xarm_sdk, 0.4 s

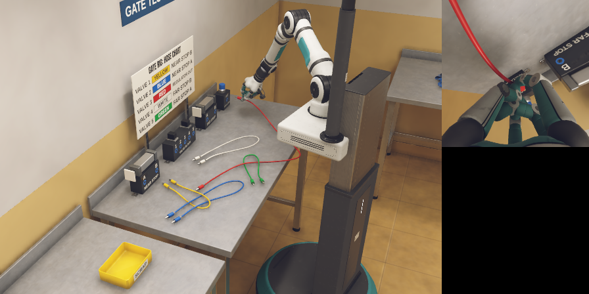R 669 -289 951, 52 12 -84, 82 18 54, 15, tips 0 20 112, 11 -2 144, -15 -15 88, 2 -4 130, -9 -2 144. Base. Camera -714 1765 2131, 51 -69 -52, -80 -60 0
arm.set_servo_cartesian([669.2, -289.0, 950.6, 147.4, -0.3, 102.9])
arm.set_gripper_position(80)
arm.move_thumb(0.0, 20.3, 112.3)
arm.move_index(10.6, -1.7, 144.5)
arm.move_middle(-14.5, -15.2, 87.6)
arm.move_ring(2.4, -4.2, 130.2)
arm.move_little(-8.9, -1.7, 144.1)
base.move(0.0, 0.0, 0.0)

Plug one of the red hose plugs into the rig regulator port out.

arm.set_servo_cartesian([716.5, -325.0, 905.7, 147.3, 0.0, 102.7])
arm.set_gripper_position(158)
arm.move_thumb(0.0, 28.1, 99.9)
arm.move_index(-4.3, -1.0, 135.2)
arm.move_middle(-12.0, -16.8, 92.9)
arm.move_ring(11.1, -14.9, 114.1)
arm.move_little(5.1, -1.0, 135.0)
base.move(-0.1, 0.2, 0.0)
